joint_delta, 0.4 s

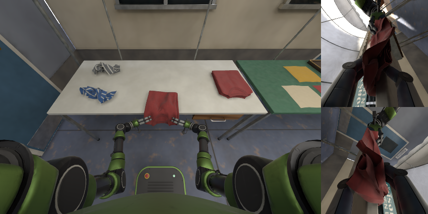R joints 15 -1 75 75 -62 -135, 520 -103 745, 27 94 20, -60 0 80, 4, tips 0 -11 146, 12 7 147, -12 13 147. L joints 13 -2 79 74 -60 -131, 524 87 760, 28 -94 20, 60 0 -80, 3, tips 0 14 146, 12 -6 147, -12 -8 147. Torso joints 523. Base. Head 0 55. Camera 105 0 1518, 57 0 -82, 0 -100 0

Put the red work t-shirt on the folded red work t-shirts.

R502468620366419732496t500534479i500472484m500474486 L502474604367417727497t500465479i500528483m500526485 E500499
